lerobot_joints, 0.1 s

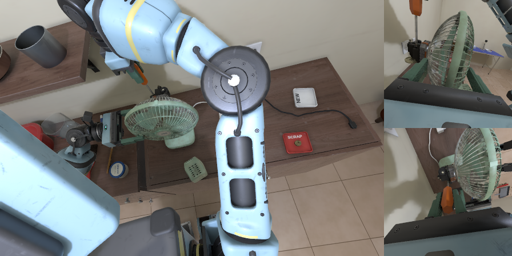R joints 146 19 -104 67 118 -99 -34, 559 -135 409, 3 -1 -100, -99 16 -4, 25. L joints 67 18 -40 98 -72 57 -53, 475 -63 280, -11 -99 -7, -99 11 -3, 94. Torso joints 441. Base. Camera 168 -262 786, 42 5 -91, -26 -95 -18
{"right_j1.pos": 145.6, "right_j2.pos": 19.2, "right_j3.pos": -103.8, "right_j4.pos": 67.1, "right_j5.pos": 117.7, "right_j6.pos": -99.2, "right_j7.pos": -34.3, "right_grip.pos": 23, "left_j1.pos": 67.3, "left_j2.pos": 18.0, "left_j3.pos": -40.3, "left_j4.pos": 97.8, "left_j5.pos": -71.8, "left_j6.pos": 56.7, "left_j7.pos": -52.9, "left_grip.pos": 85, "t1.pos": 441.5, "forward.pos": 0.0, "left.pos": 0.0, "turn_left.pos": 0.0}

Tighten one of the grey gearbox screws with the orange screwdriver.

{"right_j1.pos": 147.0, "right_j2.pos": 18.7, "right_j3.pos": -107.6, "right_j4.pos": 67.4, "right_j5.pos": 120.0, "right_j6.pos": -97.2, "right_j7.pos": -6.4, "right_grip.pos": 0, "left_j1.pos": 67.4, "left_j2.pos": 17.9, "left_j3.pos": -40.3, "left_j4.pos": 97.5, "left_j5.pos": -71.7, "left_j6.pos": 56.7, "left_j7.pos": -53.0, "left_grip.pos": 85, "t1.pos": 441.3, "forward.pos": 0.1, "left.pos": 0.1, "turn_left.pos": 0.0}
